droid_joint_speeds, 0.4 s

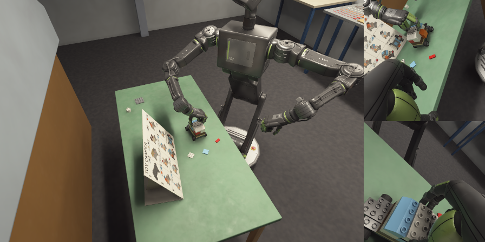R joints 64 27 -80 76 104 -89 -103, 416 -93 844, 1 1 -100, -85 53 0, 57, tips 15 8 125, 24 81 125, 6 81 125, -10 43 56, -22 41 51. L joints 81 81 -95 109 119 -59 -67, 369 302 941, -1 -1 -100, -12 99 -1, 25, tips 16 -19 124, 15 -74 125, 6 -44 74, -10 -40 66, -22 -39 59. Torso joints 454. Base. Camera 1228 384 1773, -58 -42 -69, -55 84 -5

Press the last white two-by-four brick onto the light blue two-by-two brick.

[-0.01, 0.00, 0.00, -0.02, 0.00, 0.00, -0.01, 0.56, 0.000, 0.000, 0.000, 0.000, 0.000, 0.000, 0.000, 0.000, 0.000, 0.000, 0.000, 0.000, 0.000, 0.000, 0.000, 0.00, 0.00, 0.00, 0.00, 0.00, 0.00, 0.00, 0.74, 0.000, 0.000, 0.000, 0.000, 0.000, 0.000, 0.000, 0.000, 0.000, 0.000, 0.000, 0.000, 0.000, 0.000, 0.000, 0.000, 0.000, 0.000, 0.000]
